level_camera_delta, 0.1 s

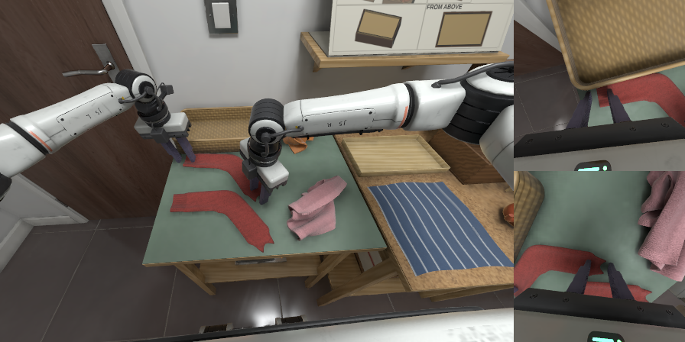R 5 460 306, -5 99 9, 53 10 -84, 41. L -236 459 444, 10 99 12, 99 -10 -4, 37. Base. Head -5 50. Camera 1275, 0 76 64, 100 0 0

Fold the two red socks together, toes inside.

R497509504500500500473 L504508501499500499475 B500500500
